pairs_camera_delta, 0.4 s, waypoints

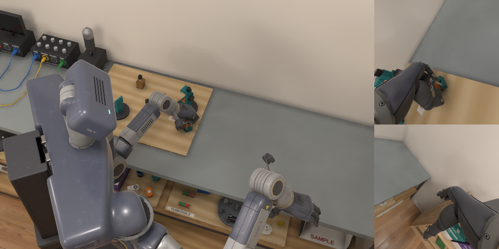R 306 264 1245, -3 62 78, 100 -2 5, 96, tips 15 -12 123, 21 106 124, 4 106 125, -13 107 122, -28 104 102. L -2 9 1815, -2 63 78, -86 38 -33, 15, tips 17 -26 107, 17 -67 108, 6 -45 64, -10 -42 58, -22 -41 52. Base. Camera 2255, 3 -63 -78

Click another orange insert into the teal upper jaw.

R: position x=+0 y=+0 z=+0 rotation rx=+0.0 ry=+0.0 rz=+0.0 | L: position x=+0 y=+1 z=+1 rotation rx=+0.0 ry=-0.1 rz=+0.0 grip=+10 thumb thumb_x=-1 thumb_y=+7 thumb_z=+0 index index_x=-1 index_y=-8 index_z=+0 middle middle_x=+0 middle_y=+1 middle_z=+2 ring ring_x=+0 ring_y=+0 ring_z=+2 little little_x=+1 little_y=+1 little_z=+1 | base forward=+0 left=+0 turn_left=+0.0
